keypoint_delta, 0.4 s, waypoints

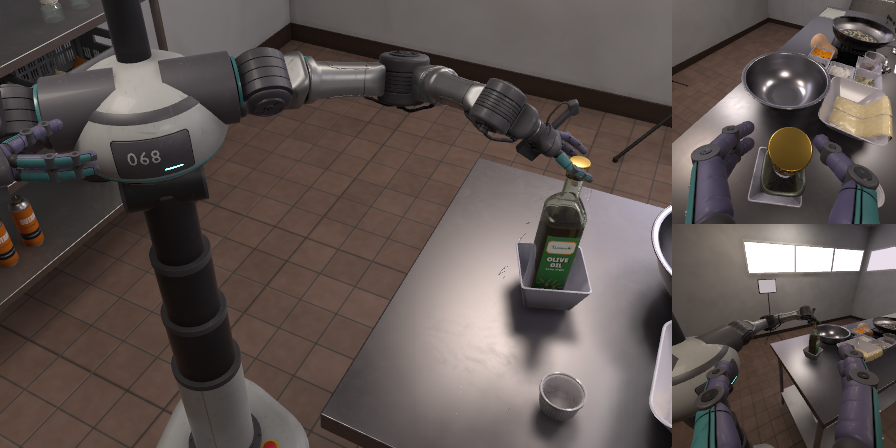R -277 367 543, 78 11 62, 62 -5 -78, 83, tips 0 -50 96, 8 49 97, -8 49 97. L 365 573 782, 82 57 -4, -6 2 -100, 48, tips 0 30 96, 8 -29 97, -8 -29 97. Camera 863, -1 66 75, 100 1 0

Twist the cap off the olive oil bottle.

R500500500 L517479531424536440479539435t500500500i500499500m500500500
